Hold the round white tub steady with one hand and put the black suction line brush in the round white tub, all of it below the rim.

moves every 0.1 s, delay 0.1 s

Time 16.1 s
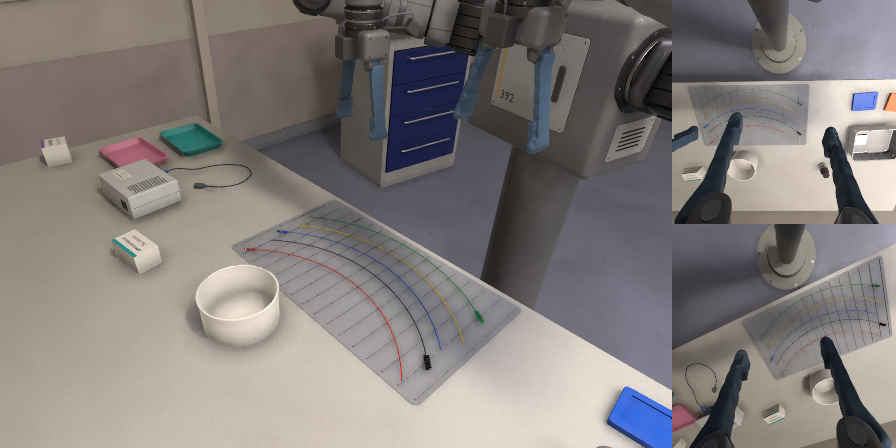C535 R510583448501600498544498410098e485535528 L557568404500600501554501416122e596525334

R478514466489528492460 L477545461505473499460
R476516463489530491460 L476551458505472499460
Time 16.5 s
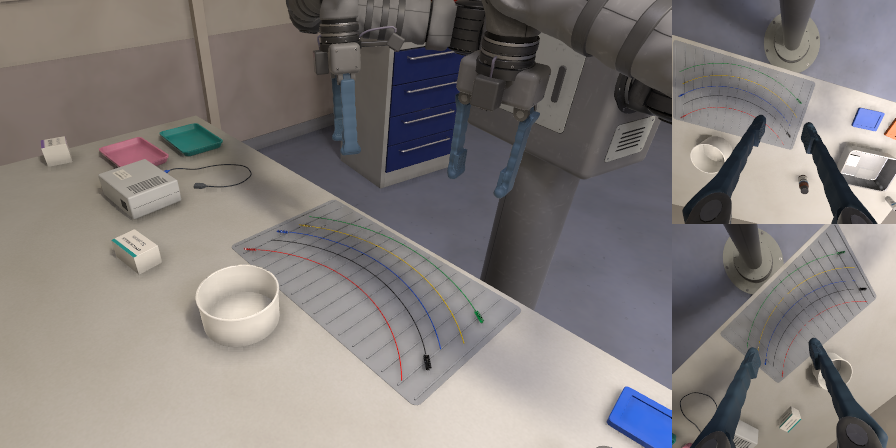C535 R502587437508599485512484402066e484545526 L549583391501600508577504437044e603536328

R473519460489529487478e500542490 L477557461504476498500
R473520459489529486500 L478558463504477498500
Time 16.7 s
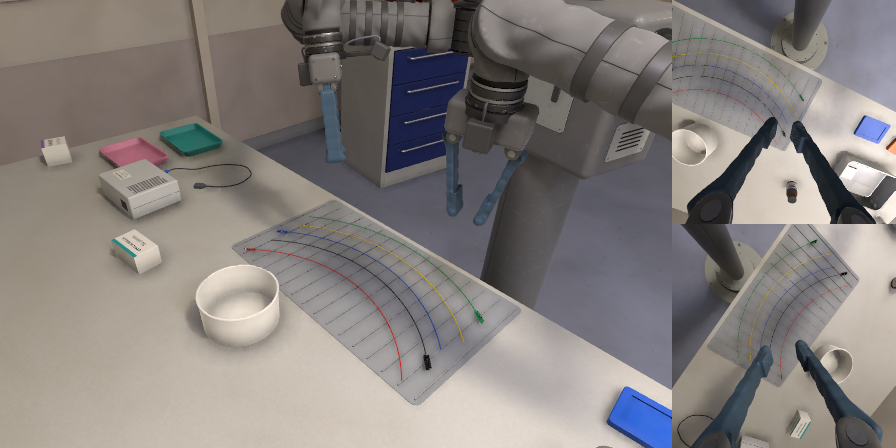C535 R498590430512597477493478403032e484551525 L546592384501599511586505450022e607543326

R473522459490529485500 L479560464504477498500
R472523459491528484500 L480561466504477498500
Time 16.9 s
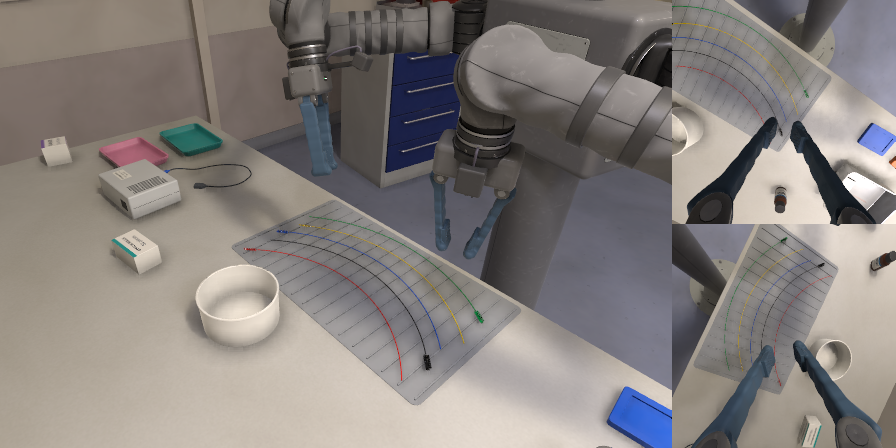C535 R493594423516594469474474407030e484558523 L542603378501599514592504462022e610549325

R473524459491528483500 L482563468504478497500
R473525459491527482500 L483565472503479497500
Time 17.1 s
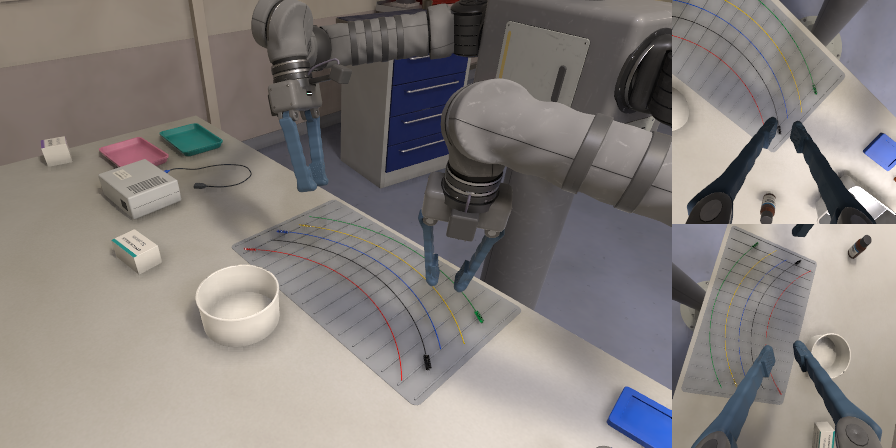C535 R488598416519590462456473414030e484564520 L538613372501599517597503475022e612555324

R474526460491526480500 L487560478503481497500
R475528461492526479500 L491550486502485498500
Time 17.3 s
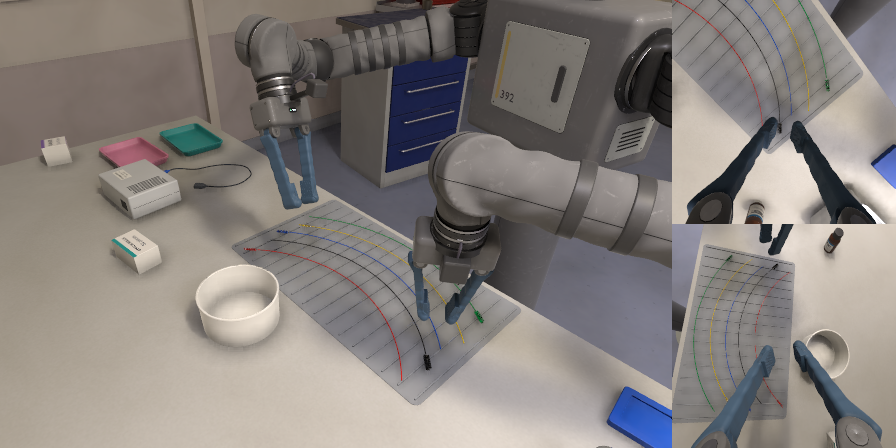C535 R484602409522586454440475424030e485571517 L536624367502598519599501487022e613560324

R478532462492525478500 L495533493501490500500
R480535464493524477500e517542478 L497517497
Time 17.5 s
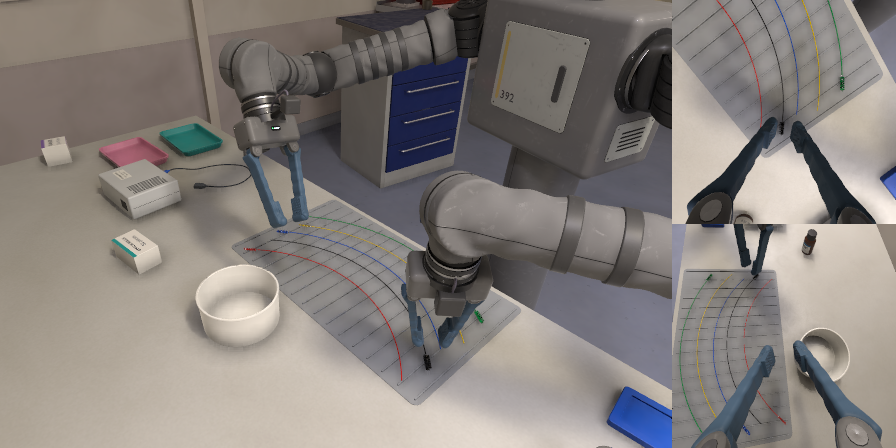C535 R479607402526581447427481435030e487577514 L535633365501598521600499496022e613565325

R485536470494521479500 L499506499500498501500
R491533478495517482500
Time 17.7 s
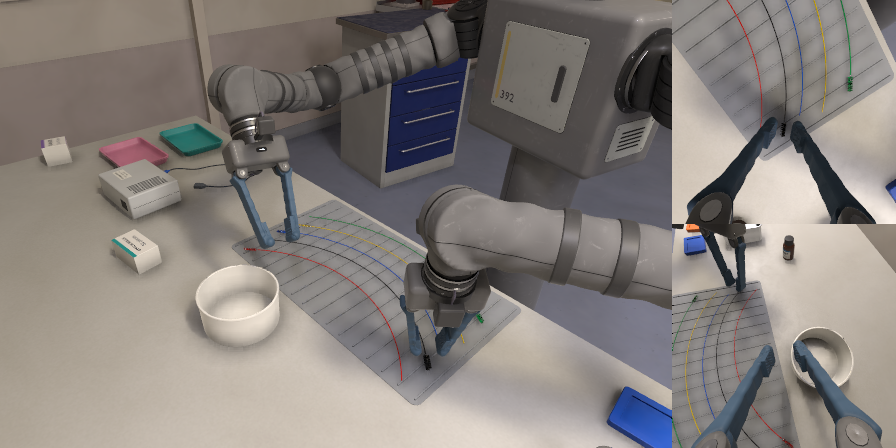C535 R476613396529575440416490446030e490584510 L534635364500598521600500499022e613567325

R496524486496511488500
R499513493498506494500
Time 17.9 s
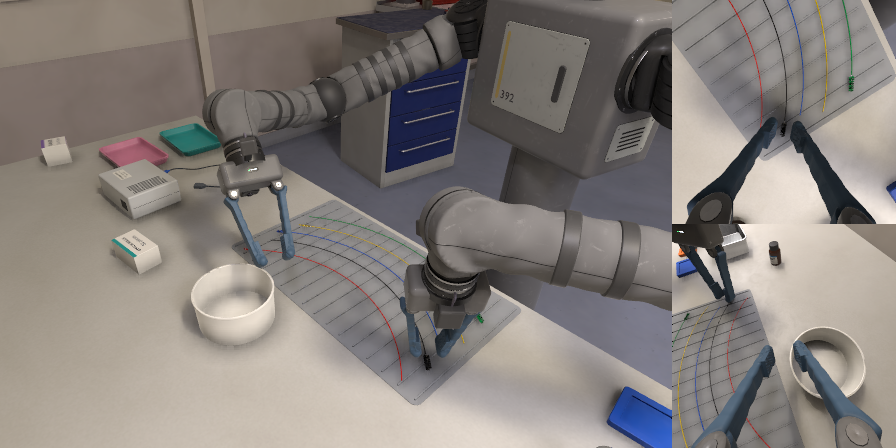C535 R475619392531570436411498455030e493589507 L534635364500598521600500499022e613567325

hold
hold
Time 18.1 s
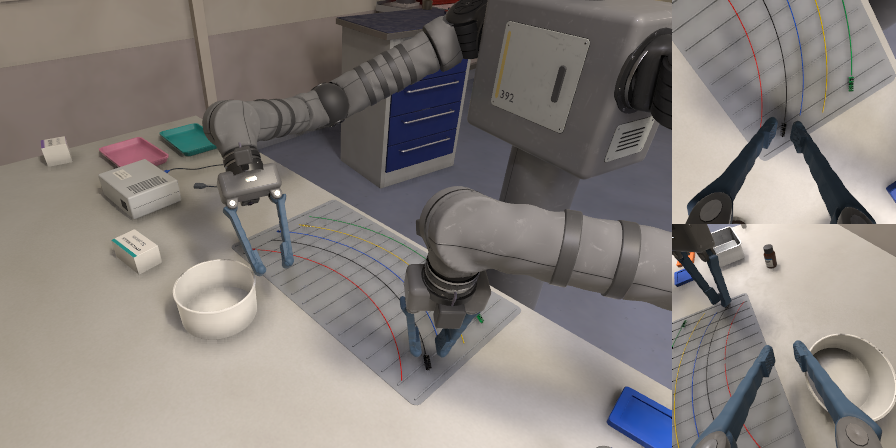C535 R474621391531568434410501457030e494592506 L534635364500598521600500499022e613567325

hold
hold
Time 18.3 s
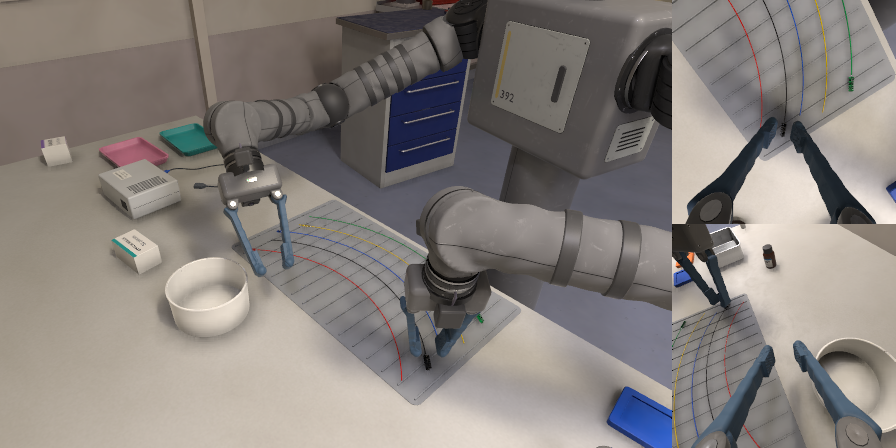C535 R475621391531568434409501458030e494593506 L534635364500598521600500499022e613567325

R493500502 L500505501500499500500
R485500505 L501511502500498500500
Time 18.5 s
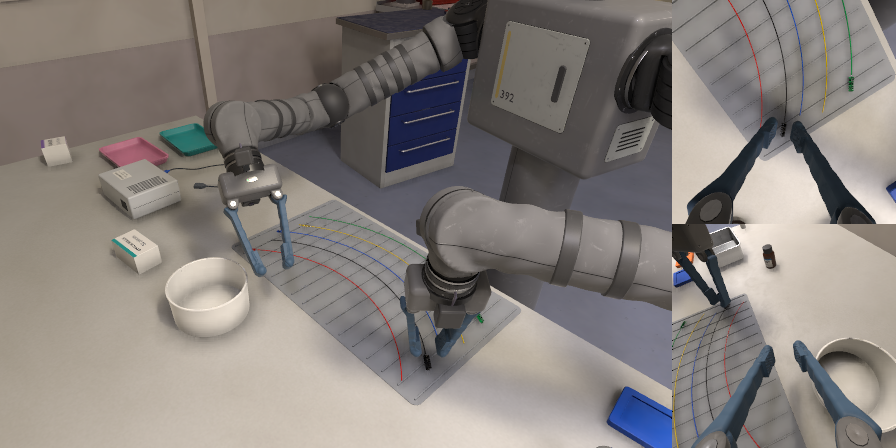C535 R475621391531568434409500458030e494593506 L534635364500598521600500499022e613567325

R479501507 L501515502500498500500
R478503508 L501516502500498500500
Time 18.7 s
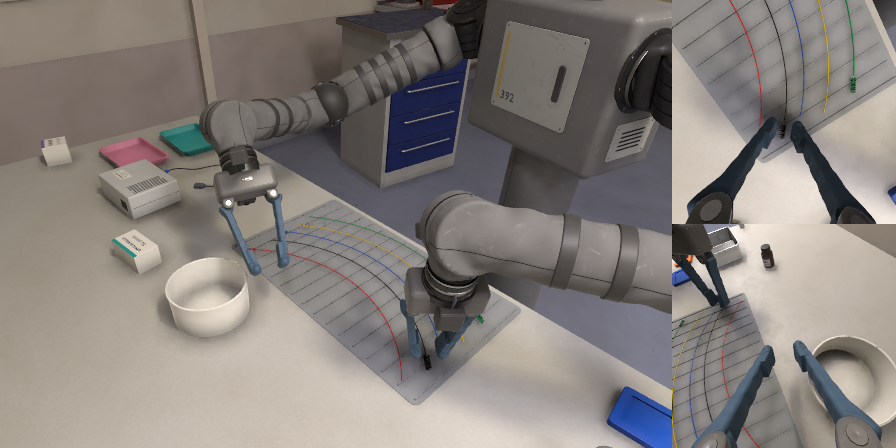C535 R472621392531568434409500458030e494592506 L534638365500598521600500500022e614568325

R479505507 L500514501
R480507507 L500511500
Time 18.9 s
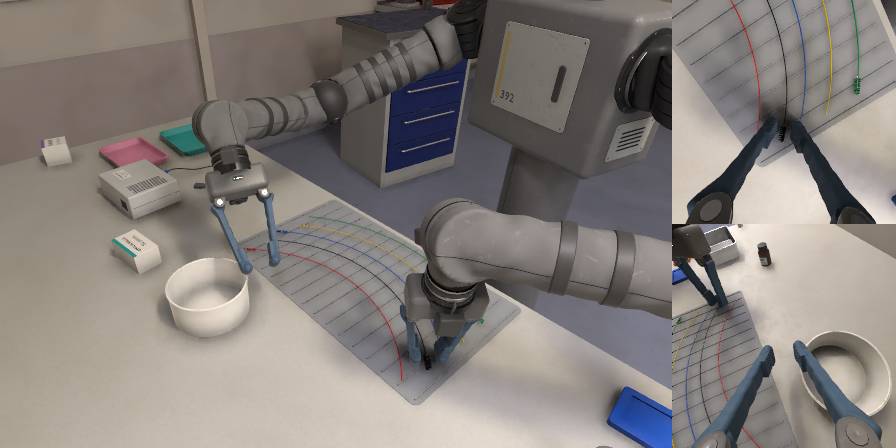C535 R468621394531568434409501458030e493590506 L535640365500598521600500502022e614569325

R482510506
R484514506 L500503500
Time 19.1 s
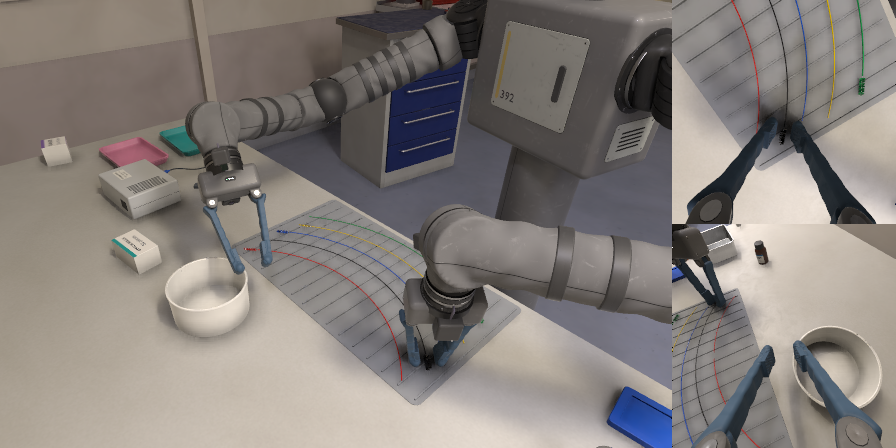C535 R464623395531568434409501458030e493589505 L534642365500598521600500502022e614570326

R488518504
R492520502
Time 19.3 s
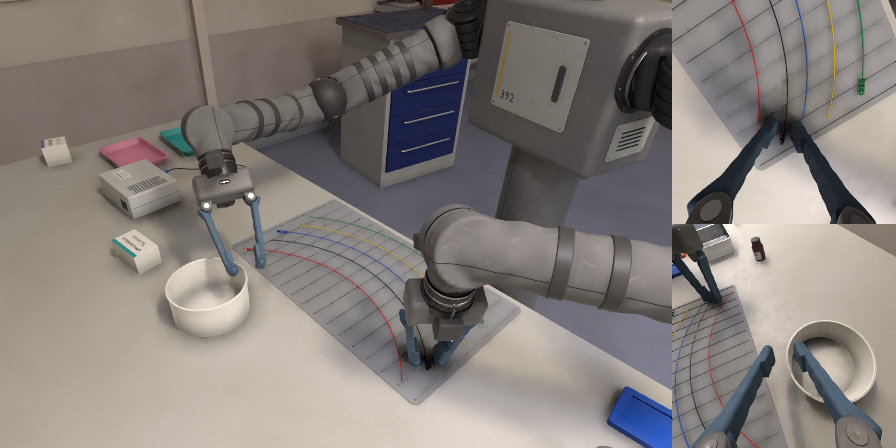C535 R462625396531568434409501458030e493589504 L534642365500598521600500502022e614570326

R495519501
R498515501
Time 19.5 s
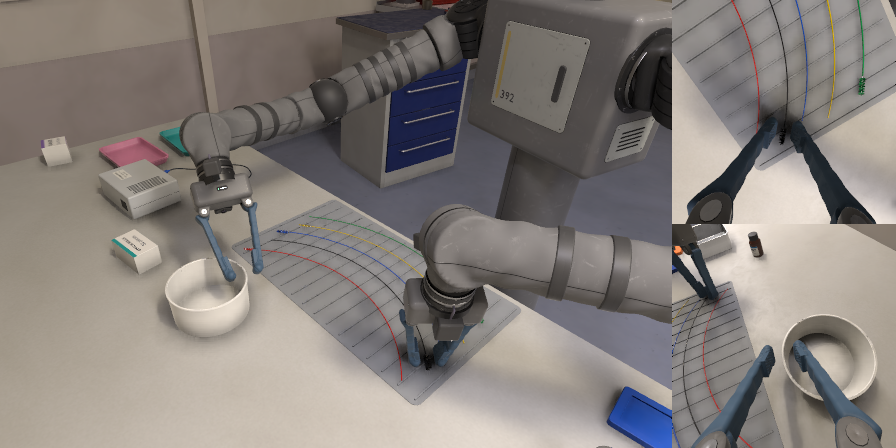C535 R461629396531568434409501458030e493589504 L534642365500598521600500502022e614570326

R499509501
R500504500
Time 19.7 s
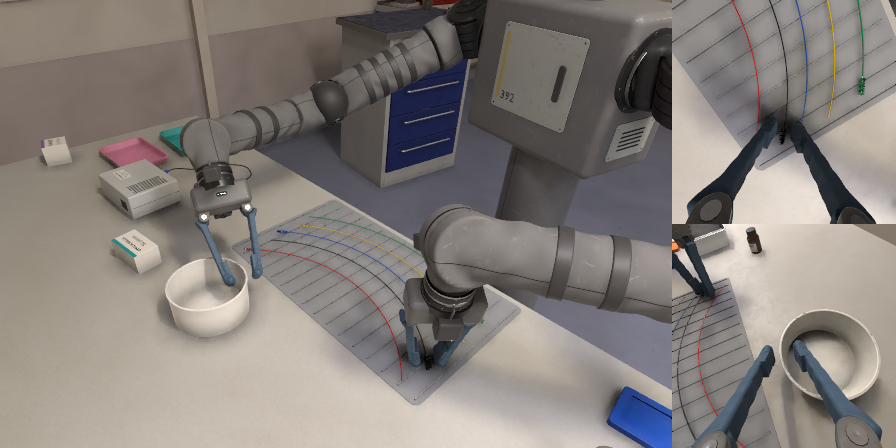C535 R460631396531568434409500458030e494590503 L534642365500598521600500502022e614570326

hold
hold
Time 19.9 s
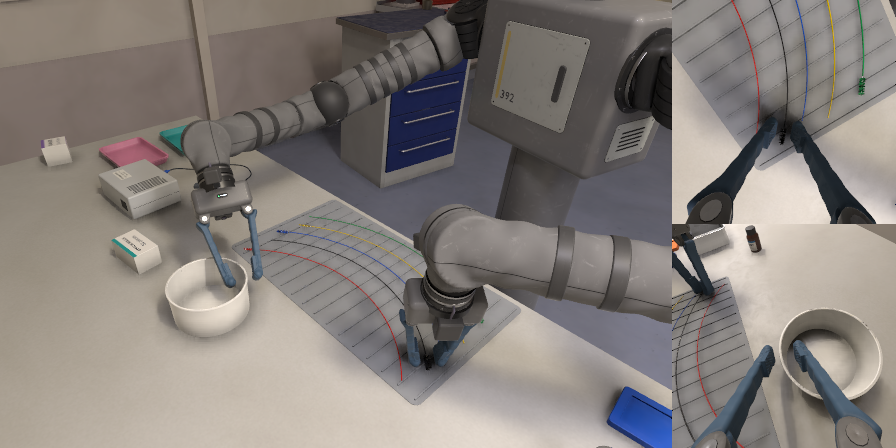C535 R460632396531568434409500458030e494591503 L534642365500598521600500502022e614570326

R500500500500500500470 L500503500500500500490
L500503500500500500490
L500503500500500500490
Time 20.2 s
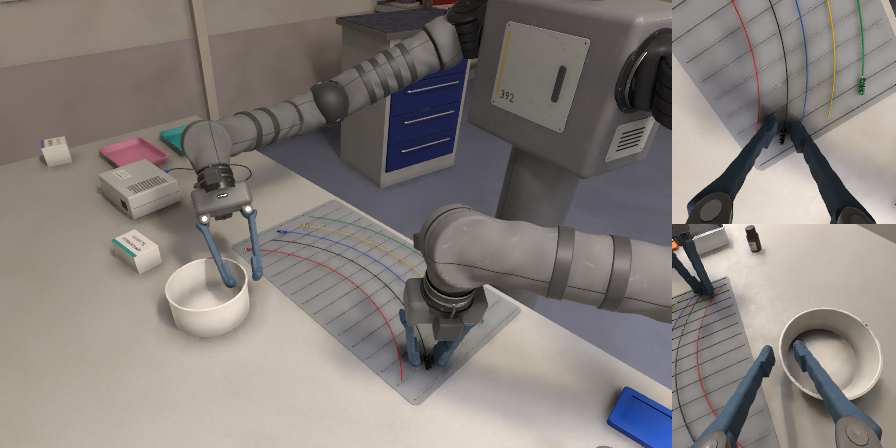C535 R460632396531568434409500458030e494591503 L534642365500598521600500502022e614570326

hold
L503503499500500499488
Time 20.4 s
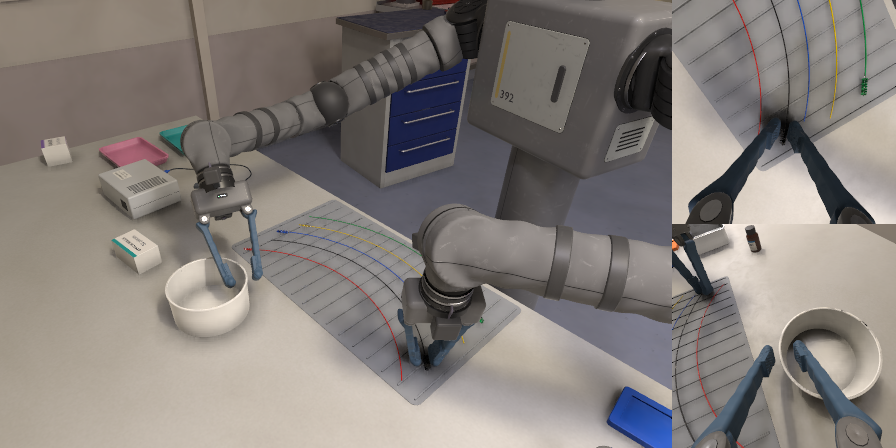C535 R460632396531568434409500458026e494591503 L534642365499598520600501501012e613571326

hold
hold
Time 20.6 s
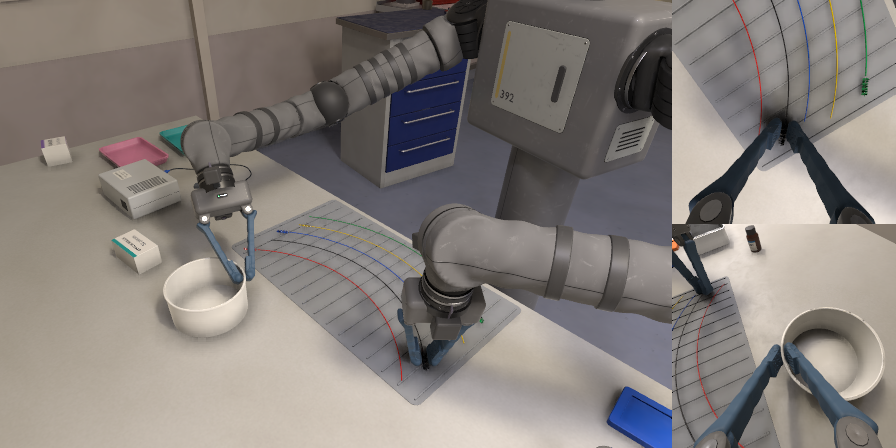C535 R460632396531568434409500458002e494591503 L533642365499598520600501501009e613571326

hold
hold
hold
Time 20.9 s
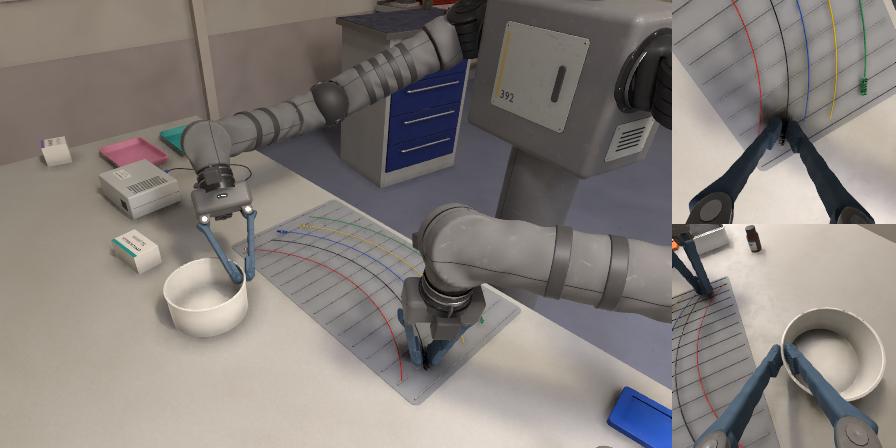C535 R460632396531568434409500458002e494591503 L534642365499598520600501501008e613571326

L504495499501499499500
L504486499501498499500
L504472501502497499500
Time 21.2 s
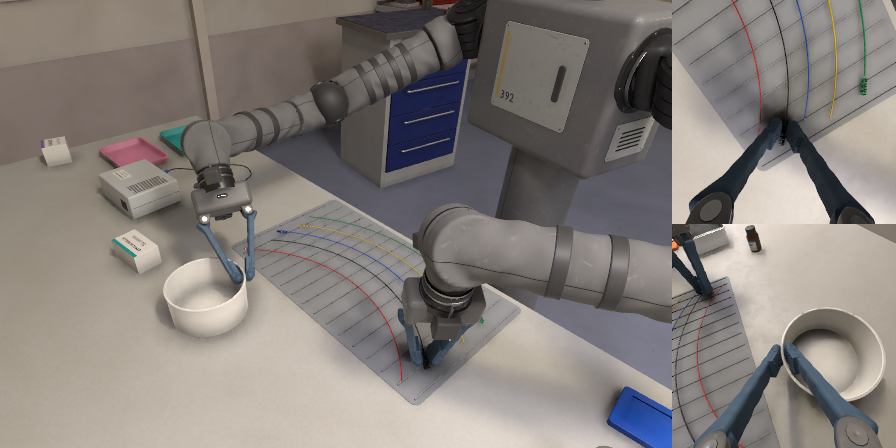C535 R460632396531568434409500458002e494591503 L534642365499598521600500501008e613570326

L504460503502495500500e506488497
L506447506504492500500
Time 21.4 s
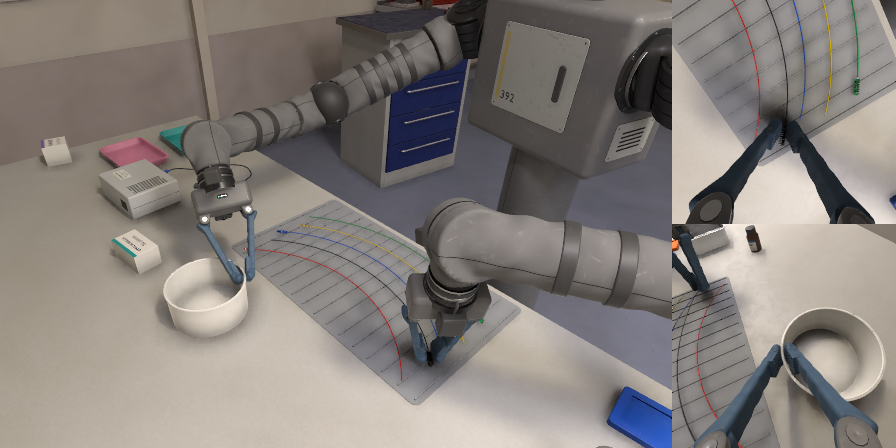C535 R460632396531568434409500458002e494591503 L535638365499598521600500503008e615569325

R500500500 L509439507506488499500
L510433509509485499500
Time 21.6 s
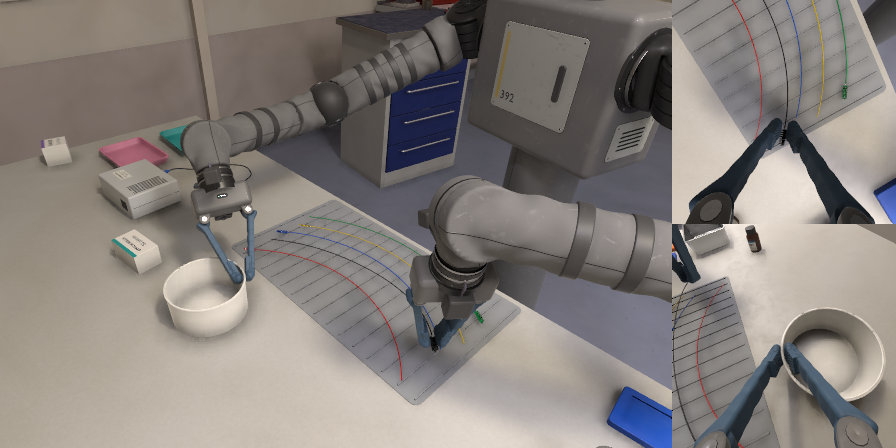C535 R460632396531568434409500458002e494591503 L535632366498597522600500506008e616566324

L510431510510483498500
L509431512511482497500
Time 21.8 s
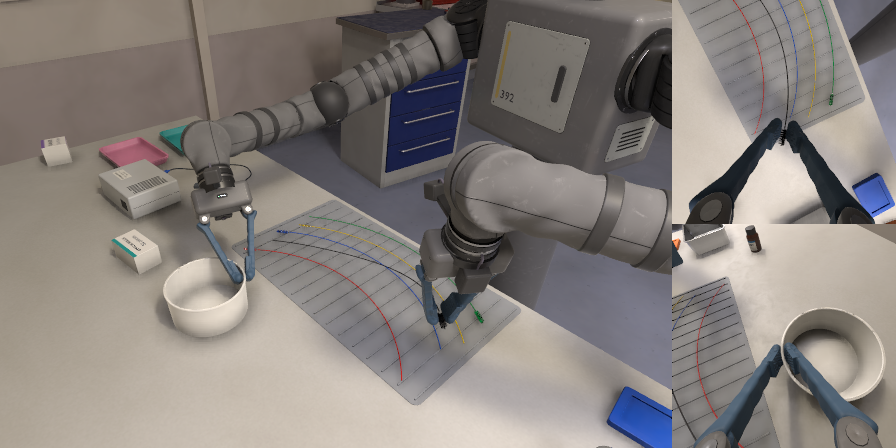C535 R460632396531568434409500458002e494591503 L537618367496596527599500516008e619563323

L507430513512481497500
L506430515514479496500
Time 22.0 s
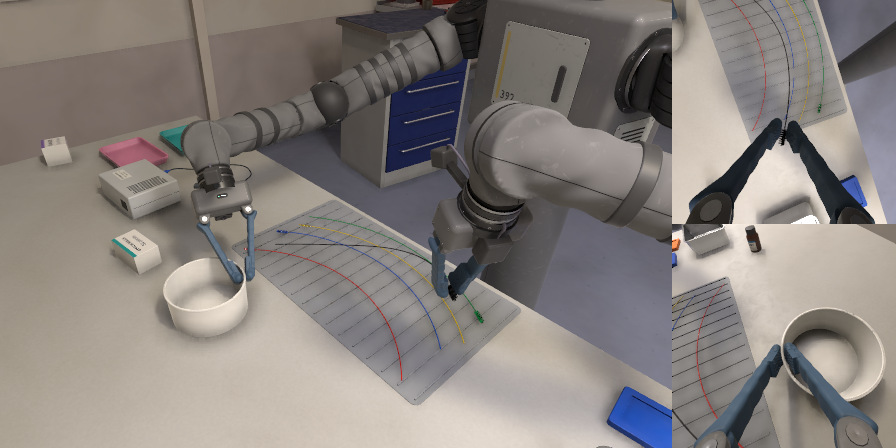C535 R460632396531568434409500458002e494591503 L539609369494595531597498524008e621560323

L504430515515478495500
L500431516516477494500
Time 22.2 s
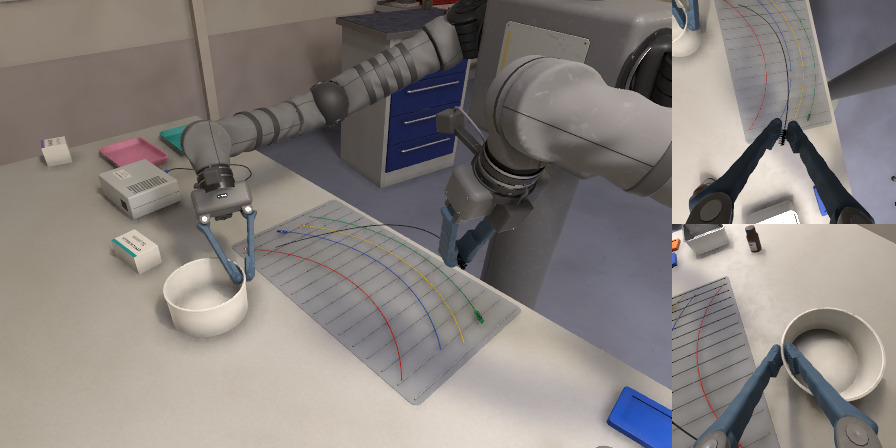C535 R460632396531568434409500458002e494591503 L540594372491592538592493538008e622557322

L496431517517477493500
L491433519518477492500
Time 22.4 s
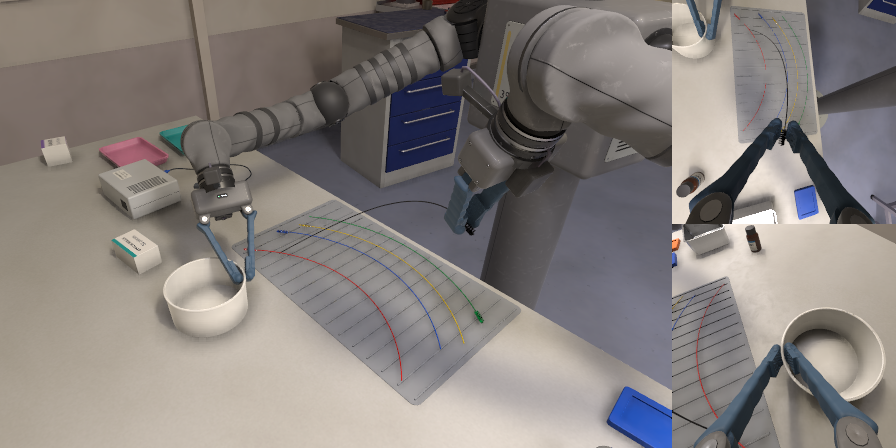C535 R460632396531568434409500458002e494591503 L540582374488589545586487549008e622554322

L486435519518477491500
L479438520519478490500
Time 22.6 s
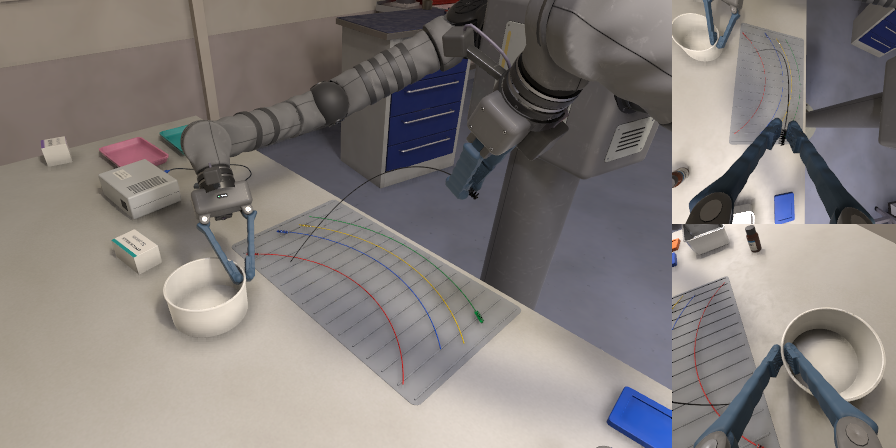C535 R460632396531568434409500458002e494591503 L539570377485584552578477559008e620552323

L473441521520478489500
L465446522520479489500
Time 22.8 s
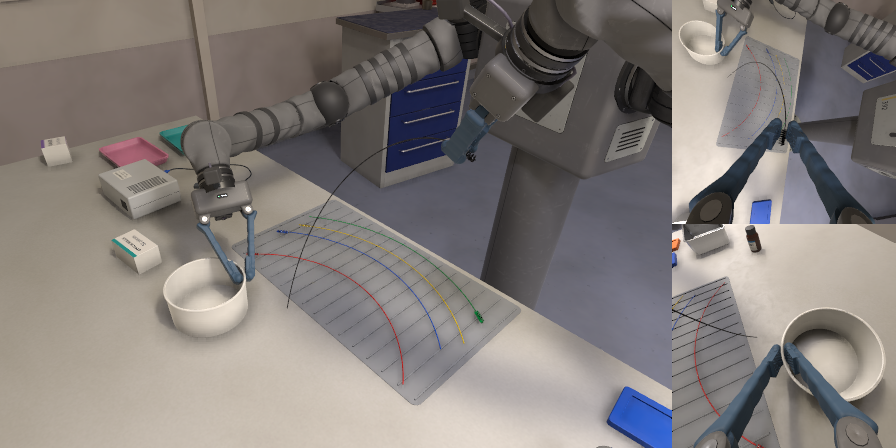C535 R460632396531568434409500458002e494591503 L536559381482579558567466566008e616551323

L459450522520479488500
L453455523521480487500
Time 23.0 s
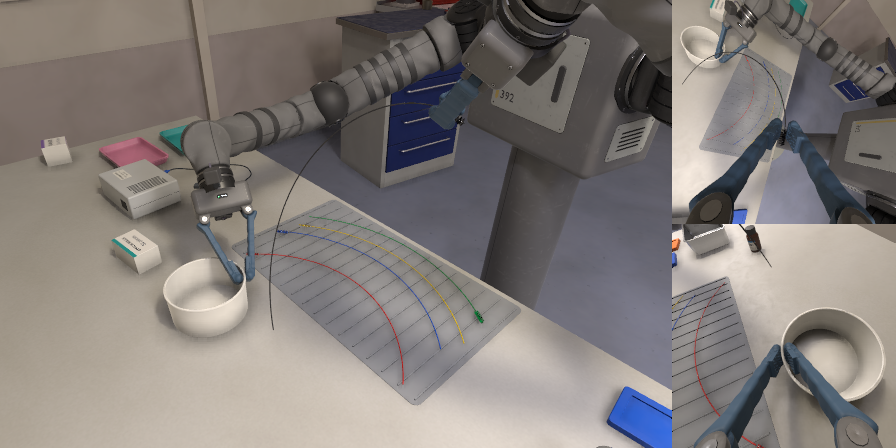C535 R460632396531568434409500458002e494591503 L531549384480573565556454569008e610549325

L448459523521481486500
L443465523521482486500
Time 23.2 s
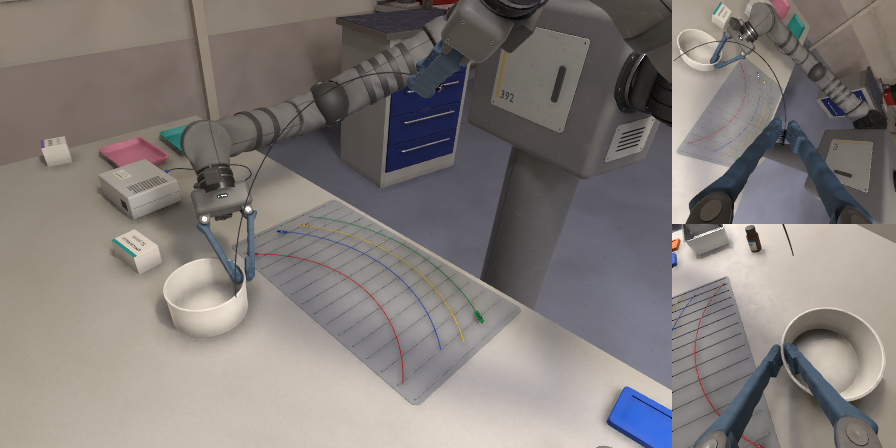C535 R460632396531568434409500458002e494591503 L523541388477567571544442569008e602548327

L438470524521483486500
L435478524521484486500
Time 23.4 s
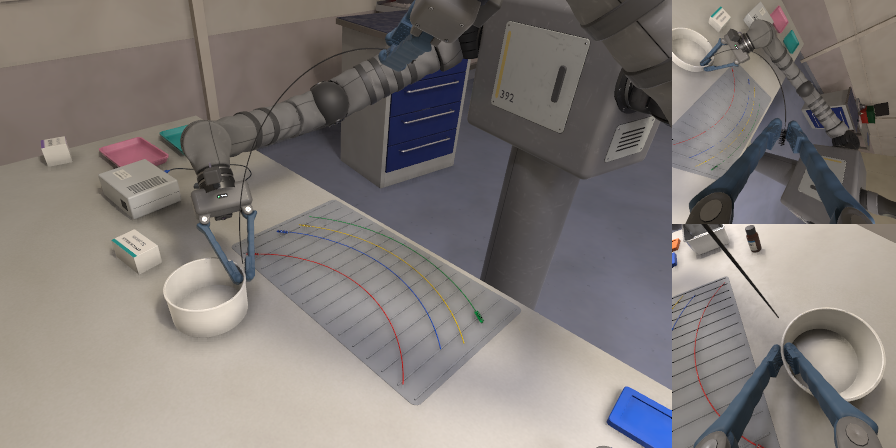C535 R460632396531568434409500458002e494591503 L514534392475560576531430565008e594547330

L434484523520485485500
L438491521518487486500
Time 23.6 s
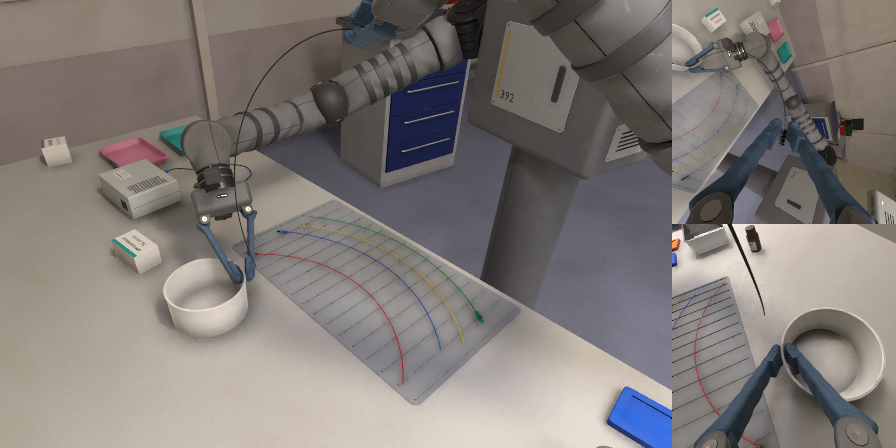C535 R460632396531568434409500458002e494591503 L503530396473552581518421558008e586547335

L444497519516489488500
L452502516513491490500
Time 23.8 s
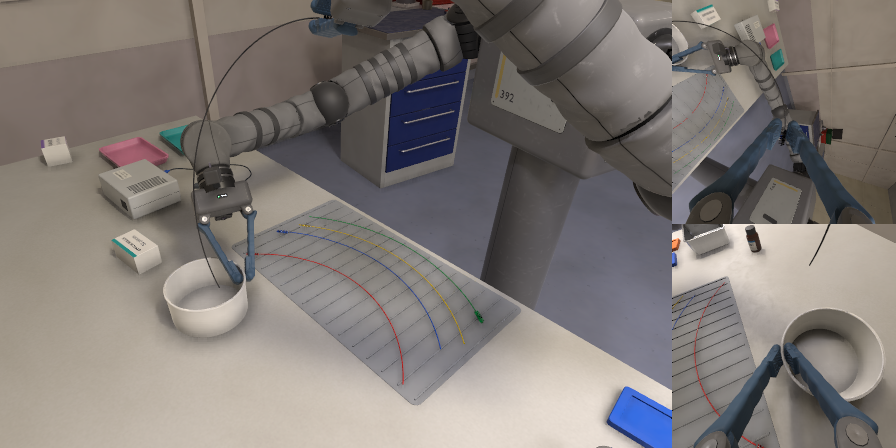C535 R460632396531568434409500458002e494591503 L492527400472546584507413549008e578547340

L459504513511493492500
L468505509508495494500
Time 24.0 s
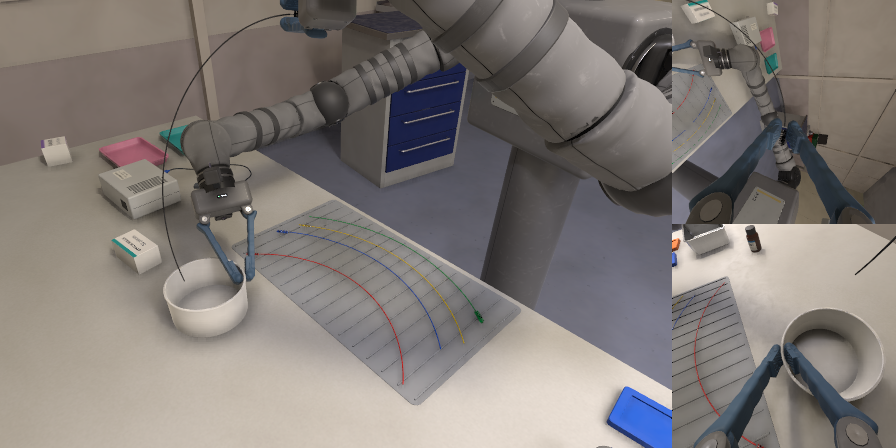C535 R460632396531568434409500458002e494591503 L484527403470540587498409542008e572548344

L477505507506496496500
L487503504
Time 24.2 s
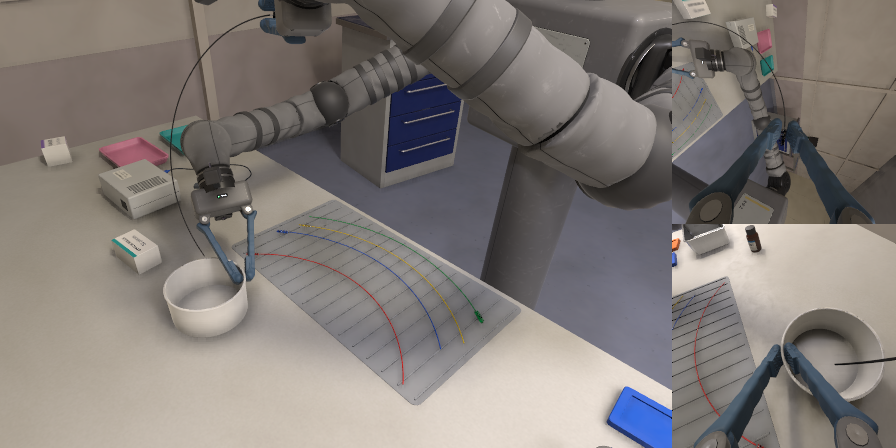C535 R460632396531568434409500458002e494591503 L479527404469537588494407537008e568548347

L494502502
hold
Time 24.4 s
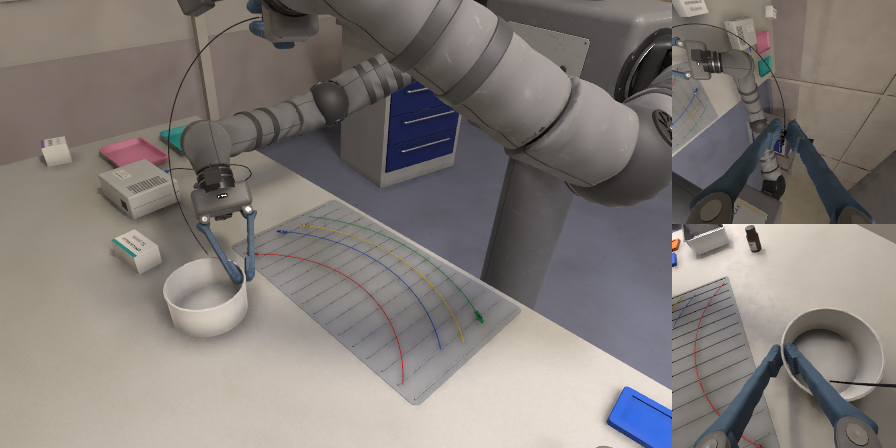C535 R460632396531568434409500458002e494591503 L475528406468535588491406534008e567549349

hold
hold
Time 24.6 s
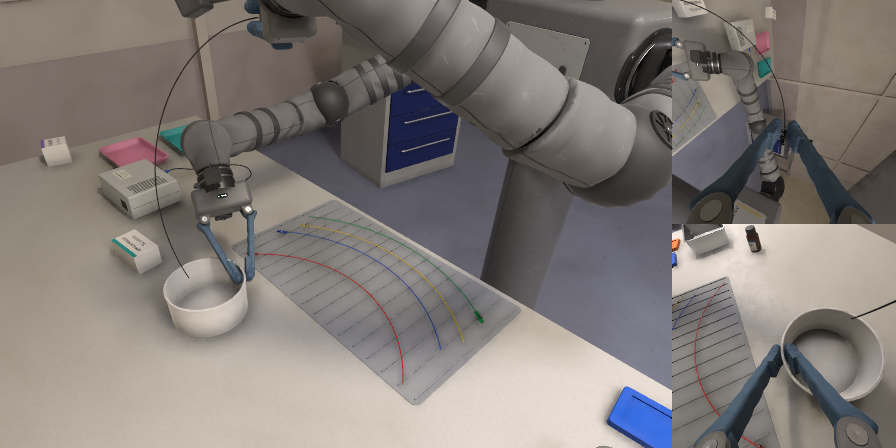C535 R460632396531568434409500458002e494591503 L474529406468535588491406533008e567549349

hold
hold
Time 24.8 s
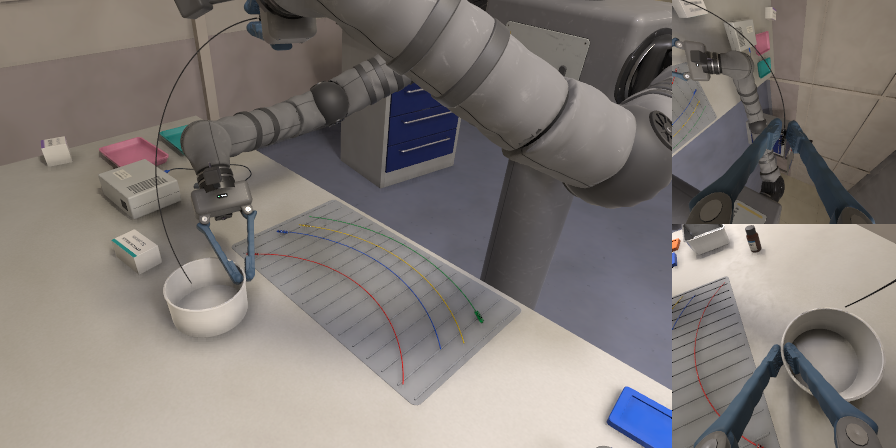C535 R460632396531568434409500458002e494591503 L474529406468535588491406533008e567549349

hold
hold
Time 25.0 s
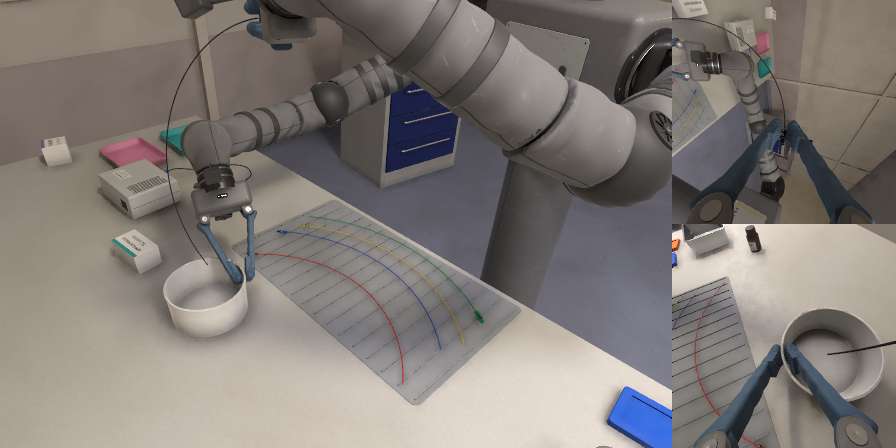C535 R460632396531568434409500458002e494591503 L474529406468535588491406533008e567549349

hold
hold
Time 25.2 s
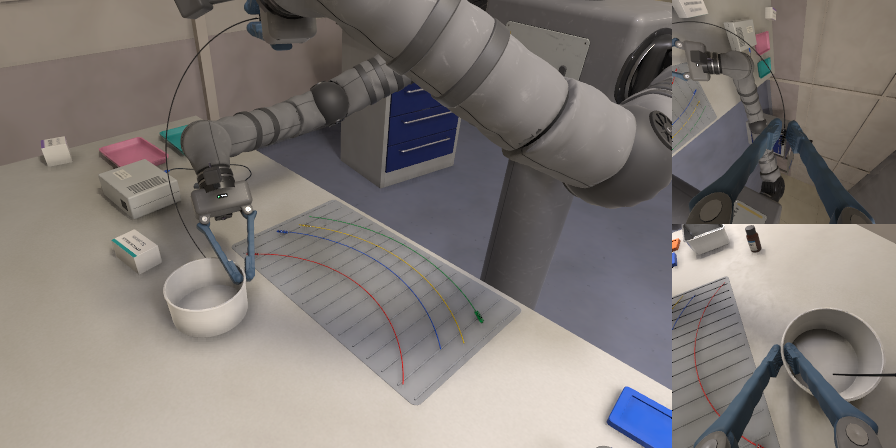C535 R460632396531568434409500458002e494591503 L474529406468535588491406534008e567549349

hold
hold
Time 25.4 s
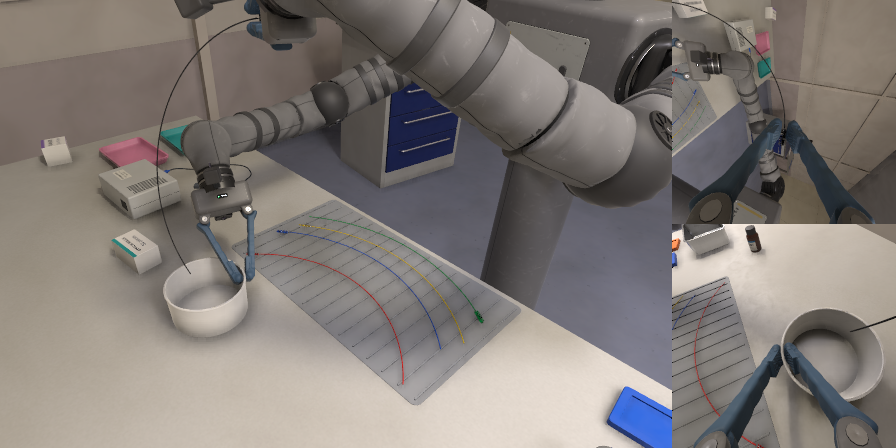C535 R460632396531568434409500458002e494591503 L474529406468535588491406534008e567549349

hold
hold
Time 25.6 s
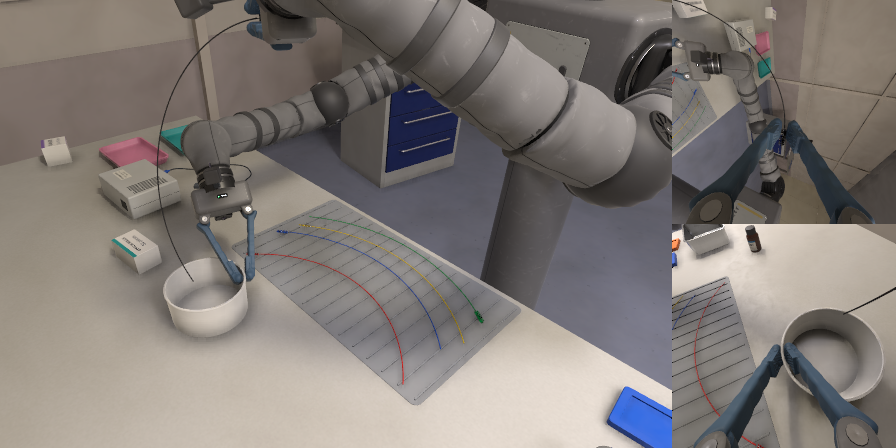C535 R460632396531568434409500458002e494591503 L474529406468535588491406534008e567549349

hold
hold
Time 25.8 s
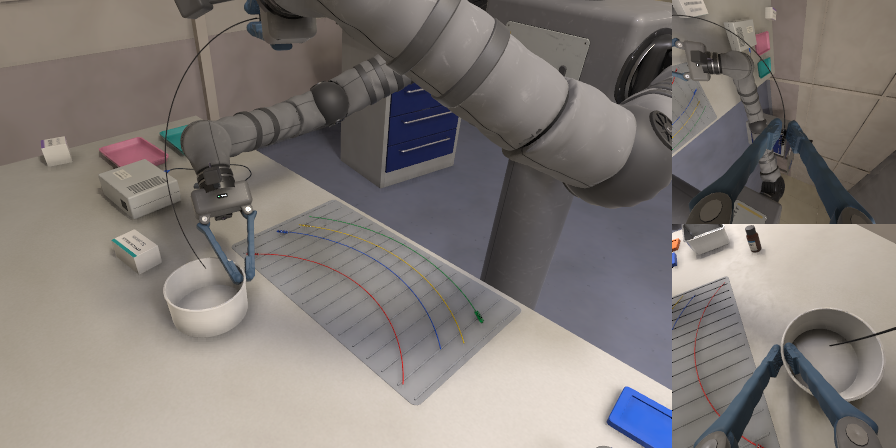C535 R460632396531568434409500458002e494591503 L474529406468535588491406534008e567549349

hold
hold
